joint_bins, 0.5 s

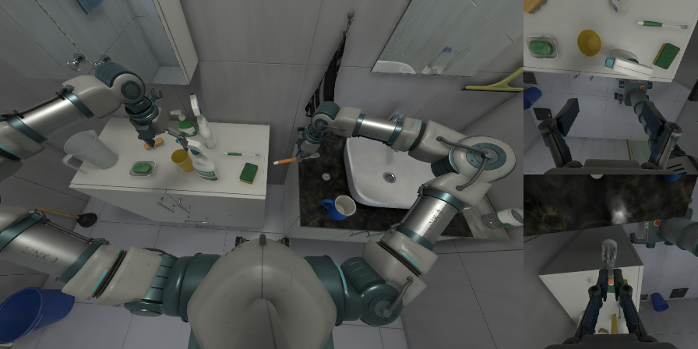R joints 125 40 -117 109 -65 70 -23, 460 -140 1036, 2 16 -99, -99 12 0, 9. L joints -18 132 35 107 129 -85 36, 417 309 1160, 0 0 -100, 0 -100 0, 96. Torso joints 341. Base. Camera 81 2 1624, 45 1 -89, 2 -100 0

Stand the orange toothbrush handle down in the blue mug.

172 146 113 170 128 193 146 0 127 128 128 128 128 128 128 255 129 128 128 128
